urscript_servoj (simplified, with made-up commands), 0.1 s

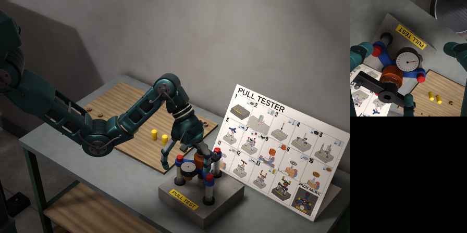R joints 47 34 102 -27 -103 -151, 373 -381 223, 0 0 -100, 0 100 0, 119, tips 0 -67 152, 58 33 153, -61 35 152. Torso joints 797. Base. Camera -565 -1063 1271, 63 49 -61, 61 -80 -1
servoj([0.8117, 0.5991, 1.7785, -0.4755, -1.8053, -2.6306])
rq_move(49)
set_thumb([0.000, -0.067, 0.152])
set_index([0.058, 0.033, 0.153])
set_middle([-0.061, 0.035, 0.152])
set_torso([0.797])
set_base([0.000, 0.000, 0.0000])

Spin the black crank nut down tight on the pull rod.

servoj([0.8252, 0.5998, 1.7863, -0.4691, -1.8074, -2.6380])
rq_move(39)
set_index([0.058, 0.034, 0.153])
set_middle([-0.068, 0.039, 0.150])
set_base([0.000, 0.000, 0.0002])
